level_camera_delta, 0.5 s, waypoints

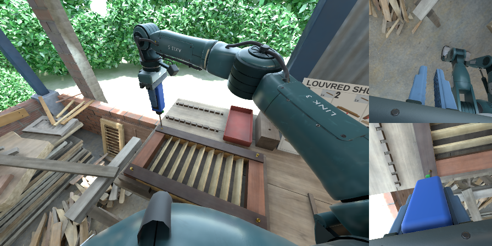R -105 290 441, 0 100 -1, -32 -1 -95, 42. L -415 283 86, 1 100 0, 99 -1 15, 13. Base. Head -9 43. Camera 488, 0 68 73, 100 0 0

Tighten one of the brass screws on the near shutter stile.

R500478500501500500490 L500500500500500501500 B500500500
